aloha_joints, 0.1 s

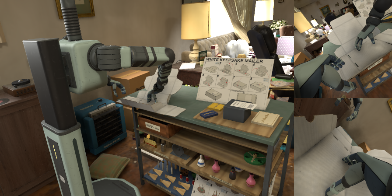R joints 84 19 56 72 16 -18 -105, 523 -19 732, 1 3 -100, 18 98 4, 81, tips 12 -12 103, 18 85 105, 4 88 104, -11 91 102. L joints 114 42 13 133 -14 41 -37, 398 151 807, 1 -42 -91, -100 -3 0, 58, tips 13 -5 105, 17 -75 105, 3 -75 105, -11 -76 102. Torso joints 700. Base. Camera -503 -949 1283, 68 65 -35, 66 -74 -9
[1.996, 0.734, 0.233, 2.325, -0.246, 0.717, -0.648, 0.71, 0.013, -0.005, 0.105, 0.017, -0.075, 0.105, 0.003, -0.075, 0.105, -0.011, -0.076, 0.102, 1.471, 0.324, 0.977, 1.255, 0.286, -0.315, -1.836, 1.00, 0.012, -0.012, 0.103, 0.018, 0.085, 0.105, 0.004, 0.088, 0.104, -0.011, 0.091, 0.102, 0.700, 0.000, 0.000, 0.000]

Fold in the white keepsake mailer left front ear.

[1.837, 0.696, 0.276, 2.200, -0.323, 0.710, -0.687, 0.71, 0.013, -0.004, 0.105, 0.017, -0.074, 0.105, 0.003, -0.075, 0.105, -0.011, -0.075, 0.102, 1.440, 0.297, 0.963, 1.201, 0.288, -0.331, -1.839, 1.00, 0.012, -0.010, 0.103, 0.018, 0.089, 0.104, 0.003, 0.090, 0.105, -0.011, 0.090, 0.102, 0.699, 0.000, 0.000, 0.000]
